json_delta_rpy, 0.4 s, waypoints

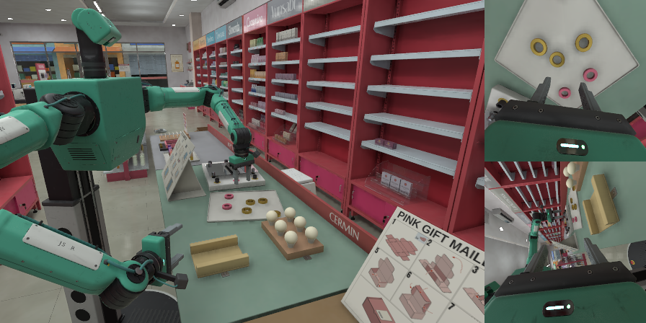R 413 -351 182, 22 96 -16, 0 -16 -99, 74. L 533 252 125, 1 2 -100, -76 -65 -2, 58. Base. Camera 646 -1005 618, -8 95 -30, 100 8 -2

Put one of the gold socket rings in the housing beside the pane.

{"right": {"position": {"x": -0.2, "y": -0.3, "z": 0.1}, "rotation": {"roll": 0.1, "pitch": -0.1, "yaw": 0.0}}, "left": {"position": {"x": 20.4, "y": -68.8, "z": -37.8}, "rotation": {"roll": -0.7, "pitch": 0.1, "yaw": 6.5}}, "base": {"forward": -0.2, "left": 0.1, "turn_left": 0.0}}
